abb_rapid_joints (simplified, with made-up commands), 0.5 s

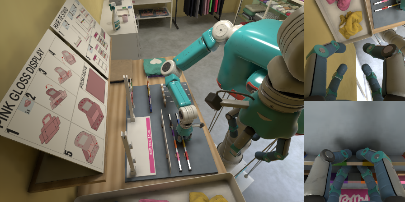R joints 37 34 -66 105 46 -87 55, 341 -153 30, 1 -1 -100, 96 27 1, 17, tips 0 -15 123, 13 0 123, 0 15 123, -15 0 123. L joints 114 41 -75 62 -67 109 -40, 502 142 552, 0 0 -100, 0 -100 0, 42, tips 0 28 123, 28 0 123, 0 -28 123, -28 0 123. Torso joints 566. Base. Camera 750 185 861, -37 -58 -72, -82 57 -3
T_ROB_R: MoveAbsJ [36.9,34.1,-65.7,104.9,46.0,-87.5,55.3], v10, fine, tool0;
T_ROB_R: g_MoveTo 17.3;
T_ROB_R: Set_thumb [0.0,-15.3,123.3];
T_ROB_R: Set_index [13.2,0.0,123.5];
T_ROB_R: Set_middle [0.0,15.3,122.9];
T_ROB_R: Set_ring [-15.0,0.0,123.0];
T_ROB_L: MoveAbsJ [114.2,40.6,-74.9,62.0,-67.3,108.9,-40.1], v10, fine, tool0;
T_ROB_L: g_MoveTo 42.1;
T_ROB_L: Set_thumb [0.0,27.8,123.4];
T_ROB_L: Set_index [27.7,0.0,123.2];
T_ROB_L: Set_middle [0.0,-27.7,123.3];
T_ROB_L: Set_ring [-27.7,0.0,123.3];
Set_torso [565.9];
Set_base [0.0,0.0,0.0];

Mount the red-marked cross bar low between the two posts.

T_ROB_R: g_MoveTo 0.0;
T_ROB_R: Set_thumb [0.0,10.8,105.3];
T_ROB_R: Set_index [-21.3,0.0,94.0];
T_ROB_R: Set_middle [0.0,-19.8,94.7];
T_ROB_R: Set_ring [20.0,0.0,94.8];
T_ROB_L: MoveAbsJ [114.2,40.7,-74.9,62.1,-67.3,108.9,-40.0], v10, fine, tool0;
T_ROB_L: g_MoveTo 42.0;
T_ROB_L: Set_index [28.5,0.0,123.3];
T_ROB_L: Set_middle [0.0,-28.5,123.3];
T_ROB_L: Set_ring [-28.5,0.0,123.3];
Set_base [-0.2,0.0,0.0];
